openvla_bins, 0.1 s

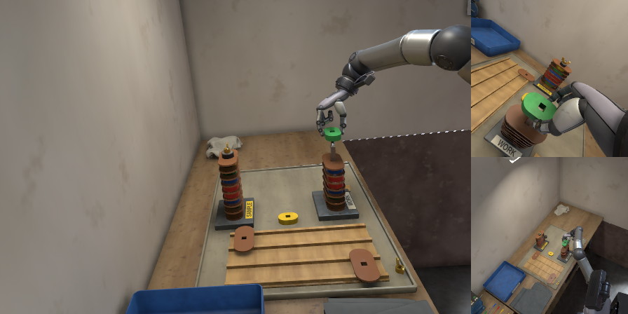R 262 -70 1097, 10 99 7, -99 9 9, 25, tips 13 13 105, 13 63 106, 5 38 52, -8 36 47. Base. Camera 622, -11 -92 -38

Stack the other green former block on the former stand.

129 133 130 128 128 128 31 128 128 128 128 128 128 128 128 128 128 128 128 128 128 128
